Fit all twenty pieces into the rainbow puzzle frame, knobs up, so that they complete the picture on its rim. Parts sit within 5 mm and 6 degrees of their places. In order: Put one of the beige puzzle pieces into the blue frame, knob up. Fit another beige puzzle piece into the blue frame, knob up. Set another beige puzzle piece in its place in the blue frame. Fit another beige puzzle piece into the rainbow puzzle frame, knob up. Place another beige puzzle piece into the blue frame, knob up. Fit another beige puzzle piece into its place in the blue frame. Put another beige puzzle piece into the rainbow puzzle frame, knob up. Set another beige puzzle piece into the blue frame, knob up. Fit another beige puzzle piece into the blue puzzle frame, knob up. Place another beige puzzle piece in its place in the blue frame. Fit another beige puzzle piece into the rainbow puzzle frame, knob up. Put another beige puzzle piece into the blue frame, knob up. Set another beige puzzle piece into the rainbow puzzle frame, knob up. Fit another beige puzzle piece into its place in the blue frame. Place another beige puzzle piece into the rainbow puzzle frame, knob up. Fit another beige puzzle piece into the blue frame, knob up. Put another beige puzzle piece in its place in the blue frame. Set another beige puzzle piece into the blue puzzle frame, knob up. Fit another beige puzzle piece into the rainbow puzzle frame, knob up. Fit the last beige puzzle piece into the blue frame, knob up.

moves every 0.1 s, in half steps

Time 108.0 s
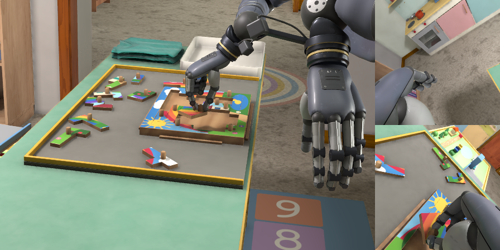C521 R514623609500600501400500497001t515535624i516559625m506543570r490540563l479539557e554571689 L551587453500600500497500600096t515512623i521394624m504394625r487393622l472396602e617531435

R491500513500538500500
R491500513502538499500
R491500511502538499500e488522474
R491500511501536502500e488520474
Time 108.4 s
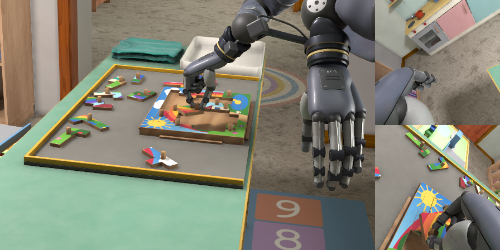C521 R512623611500600501403500526001t515535624i516559625m506543570r490540563l479539557e553577684 L551587453500600500497500600096t515512623i521394624m504394625r487393622l472396602e617531435

R491500511500536500500
R491500511502538499500
R491500511502538499500
R493506510500534500500
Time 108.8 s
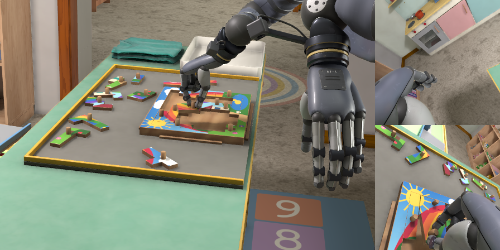C521 R510623613500600501413500549001t515535624i516559625m506543570r490540563l479539557e551582678 L551587453500600500497500600096t515512623i521394624m504394625r487393622l472396602e617531435

R495512510500530500500
R496514507502522499500
R497512505502514499500
hold
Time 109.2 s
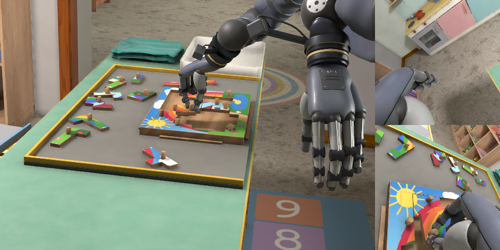C521 R509625616501600501425500566001t515535624i516559625m506543570r490540563l479539557e552586674 L551587453500600500497500600096t515512623i521394624m504394625r487393622l472396602e617531435

R498502501
hold
hold
R502508491503504503500e460470499
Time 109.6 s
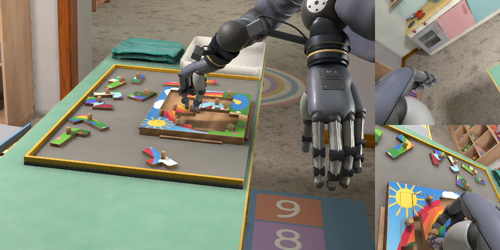C521 R509626615501600502426500567001t515535624i516559625m506543570r490540563l479539557e552586674 L551587453500600500497500600096t515512623i521394624m504394625r487393622l472396602e617531435

R502518493506510505500e432448497
R499520502506508505500e453462497
R501516504e487488499
R502512501
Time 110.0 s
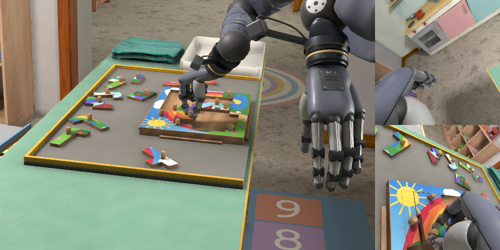C521 R509630615498600505429495570001t515535624i516559625m506543570r490540563l479539557e543579674 L551587453500600500497500600096t515512623i521394624m504394625r487393622l472396602e617531435

R502510501499500498500
R500510500
R499510498
R497508497
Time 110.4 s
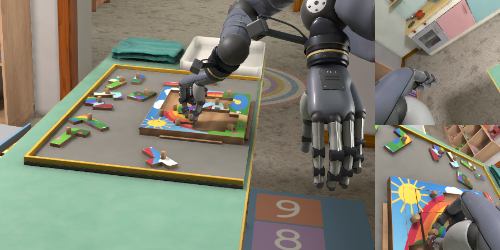C521 R509632615499600504429496570001t515535624i516559625m506543570r490540563l479539557e543579674 L551587453500600500497500600096t515512623i521394624m504394625r487393622l472396602e617531435

R497506497
R498504499
hold
hold
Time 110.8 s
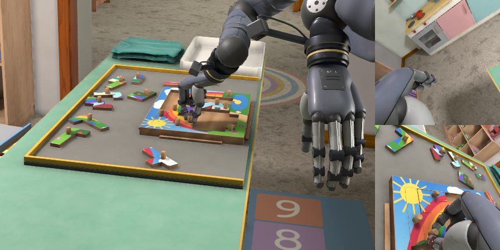C521 R509633615499600504429496570001t515535624i516559625m506543570r490540563l479539557e543580673 L551587453500600500497500600096t515512623i521394624m504394625r487393622l472396602e617531435

R500500500
hold
hold
R500500500t500502500i500499500
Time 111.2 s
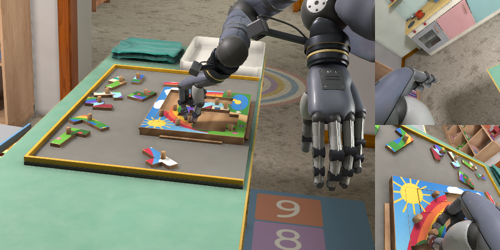C521 R509633615499600504429496570001t515535624i516559625m506543570r490540563l479539557e543580673 L551587453500600500497500600096t515512623i521394624m504394625r487393622l472396602e617531435

R500502500t499500500i500499500
Rt500498500i500501500
R500498500t500497500i499503500
R500488500t500496500i499504500
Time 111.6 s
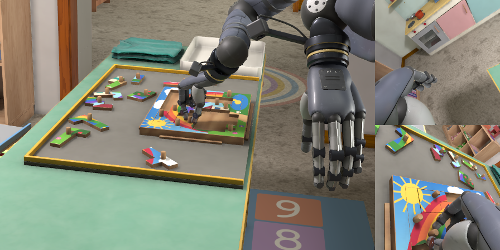C521 R509633614499600504429496570004t514533625i515561626m506543570r490540563l479539557e543580673 L551587453500600500497500600096t515512623i521394624m504394625r487393622l472396602e617531435

R500478500t500492500i499508500m500500501r500500501l500500501
R498470507500502500500t501492500i500507500m500500502r500500502l500500502e491486505
R493466519500508500500m500500502e481466514
R482472540500516500500m500500502r500500502e489460526
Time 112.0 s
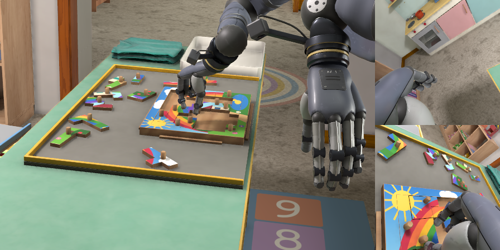C521 R507626617499600504432496573016t515525625i515568626m507543572r490540565l478539559e541576675 L551587453500600500497500600096t515512623i521394624m504394625r487393622l472396602e617531435

R473484564500524500500m500500502e506466536
R467494582498530501500e519468544
R463498594498536501500l501500501
R460498599498538499500
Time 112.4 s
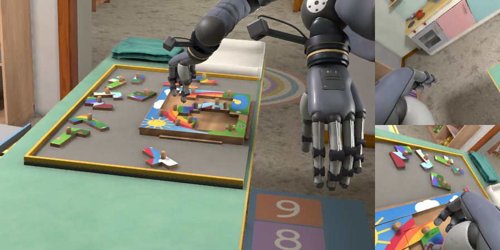C521 R500625636500600504451497587017t515524625i515569626m507543574r490540566l479539559e544569684 L551587453500600500497500600096t515512623i521394624m504394625r487393622l472396602e617531435

R460498599499538498500
R460500599500536500500
R460500599499536502500e514470527
R460500601499538502500e508472521
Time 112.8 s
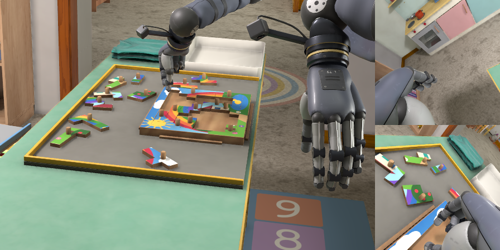C521 R491625658501600502478498597017t515524625i515569626m507543574r490540566l479539560e548562690 L551587453500600500497500600096t515512623i521394624m504394625r487393622l472396602e617531435

R460498601500538500500
R460498599500536500500
R459500597501536502500
R459500597501538502500
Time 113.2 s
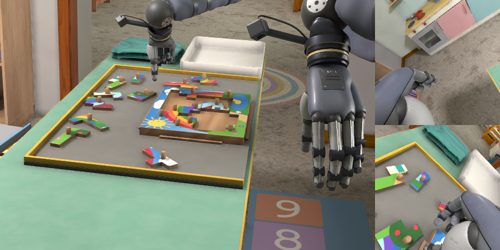C521 R482625680501600501506499600017t515524625i515569626m507543574r490540566l479539560e549559692 L551587453500600500497500600096t515512623i521394624m504394625r487393622l472396602e617531435

R460500599498538501500
R460502599498536501500
R462506598501536502500
R461516590501534502500e458504464
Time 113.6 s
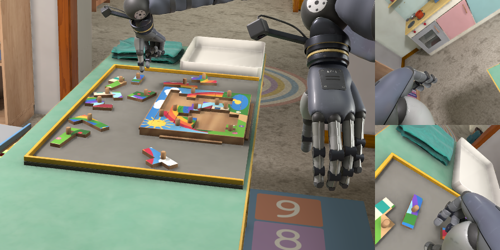C521 R473626701501600499534500594017t515524625i515569626m507543574r490540566l479539560e544560688 L551587453500600500497500600096t515512623i521394624m504394625r487393622l472396602e617531435

R465522581501530502500
R475520559502522501500
R487516535502514501500
R494508516
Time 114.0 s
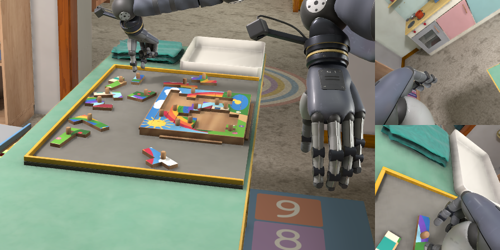C521 R469630712500600499548501588017t515524625i515569626m507543574r490540566l479539560e534561680 L551587453500600500497500600096t515512623i521394624m504394625r487393622l472396602e617531435

R497502505
hold
hold
R499514498t500505500i500494500
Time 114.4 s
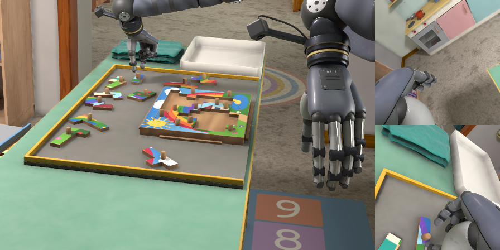C521 R468630713500600500547500588017t515525625i515569626m507543574r490540566l479539560e534561679 L551587453500600500497500600096t515512623i521394624m504394625r487393622l472396602e617531435

R500524500t500506500
R502526499t500506500i500493500
R502520499t500505500i501493500
R500512500t500505500i501493500
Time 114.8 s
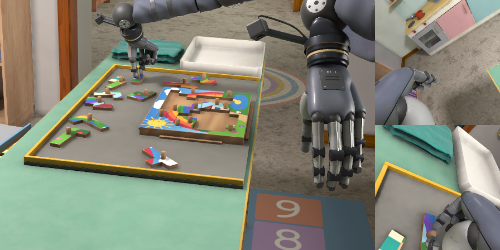C521 R469636713500600500547500588005t515532625i516560626m507543574r490540566l479539560e533563677 L551587453500600500497500600096t515512623i521394624m504394625r487393622l472396602e617531435

Rt500505500i501493500
Rt500505500i501493500
Rt500503499i500495499
Rt500504498i500494497m500500498r500500498l500500498
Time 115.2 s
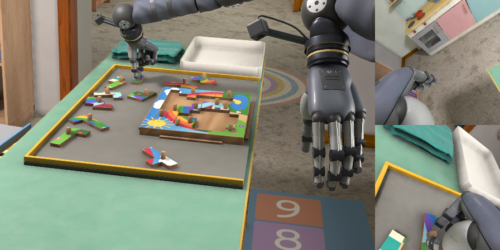C521 R469636713500600500547500588002t515533625i516556627m507543574r490540566l479539560e533563676 L551587453500600500497500600096t515512623i521394624m504394625r487393622l472396602e617531435

Rt500505498m500500497r500500497
R499498498t500505498i500497498m500500497l500500497
R499490498t500504499m500500497r500501498
R500480500
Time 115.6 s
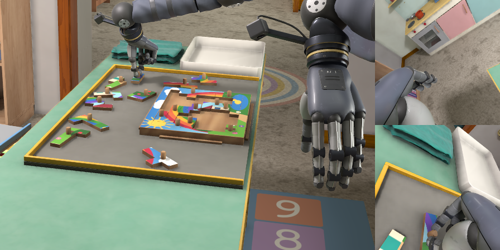C521 R468634712500600500547500588002t515534624i516557626m507544570r491541563l479539557e533563676 L551587453500600500497500600096t515512623i521394624m504394625r487393622l472396602e617531435

R504468499500498500500m500500499
R510458493500494500500
R520456484500486500500
R532460472500476500500
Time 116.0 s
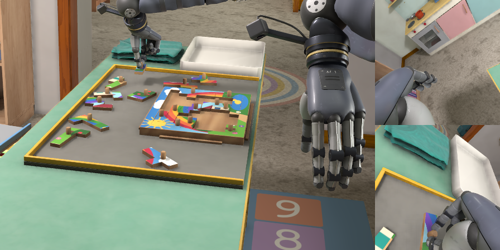C521 R471626710500600500540500592002t515533624i516557625m507544570r491541562l479539556e539560684 L551587453500600500497500600096t515512623i521394624m504394625r487393622l472396602e617531435

R541472463500468500500m500500501
R548486457500464500500t501503499e560468556
R549494455499462498500
R549500455498462499500
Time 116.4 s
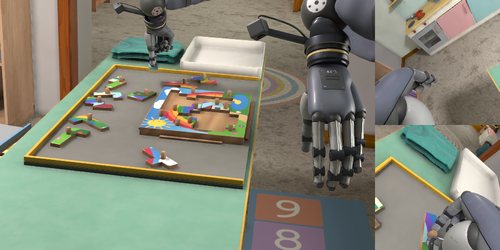C521 R482622701500600501514499599002t515533624i516557625m507544571r491541562l479539556e552554696 L551587453500600500497500600096t515512623i521394624m504394625r487393622l472396602e617531435

R549502455498462499500
R549500455498462499500
R549500455498462501500
R549500455500462500500
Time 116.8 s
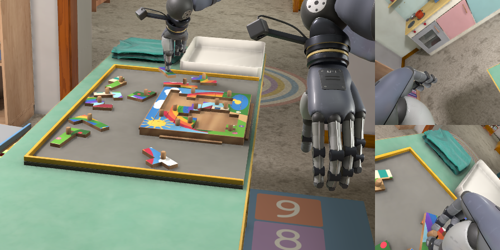C521 R493623691499600500485500599002t515533624i516557625m507544571r491541562l479539556e561546703 L551587453500600500497500600096t515512623i521394624m504394625r487393622l472396602e617531435

R547500455499462498500i501497500
R547500455499462498500
R548500457500464500500t500503499
R550500457498464501500
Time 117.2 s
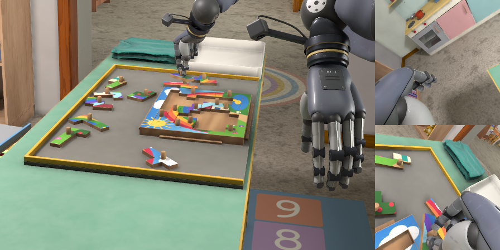C521 R503623681500600501458499591002t515533624i517557626m507544571r491541562l479539556e567539706 L551587453500600500497500600096t515512623i521394624m504394625r487393622l472396602e617531435

R550500457498462501500
R548500457500462500500
R547500455500462500500
R549500455499462498500
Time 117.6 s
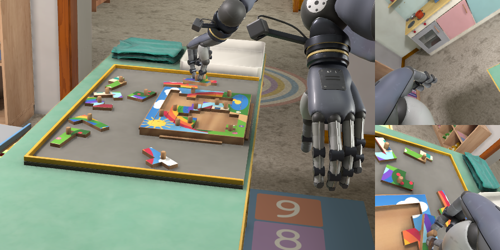C521 R514623671499600500433499574002t515533624i517557626m507544571r491541562l479539556e571533708 L551587453500600500497500600096t515512623i521394624m504394625r487393622l472396602e617531435

R547500455499462498500
R548502457500464500500
R547506460498466501500
R539510464498470501500
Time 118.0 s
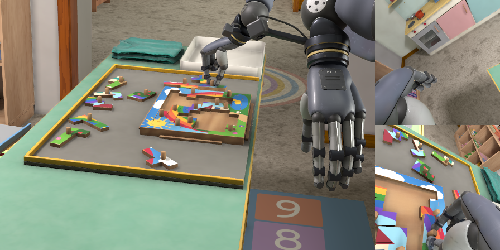C521 R525623662500600500416500554002t515533624i517557626m507544571r491541562l479539556e573529708 L551587453500600500497500600096t515512623i521394624m504394625r487393622l472396602e617531435

R528514473500478500500
R518514482499486498500
R509508493
R502502499500498500500
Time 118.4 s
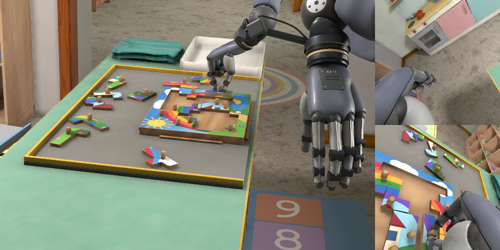C521 R528626658500600500411500546002t515533624i517557626m507544571r491541562l479539556e573530708 L551587453500600500497500600096t515512623i521394624m504394625r487393622l472396602e617531435

hold
hold
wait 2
R501504502501500504500
R501508502504500507500
